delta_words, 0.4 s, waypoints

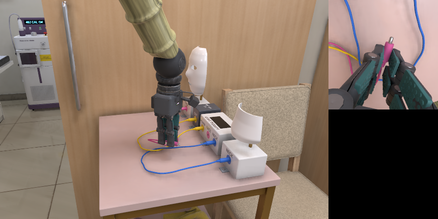R 13 373 655, -1 100 -1, -46 -1 -89, 11. Base. Camera 1253, 0 39 92, 100 -1 0

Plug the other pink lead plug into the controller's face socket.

R right 52 down 9 away 62 ccw 33 close 10 B500500500
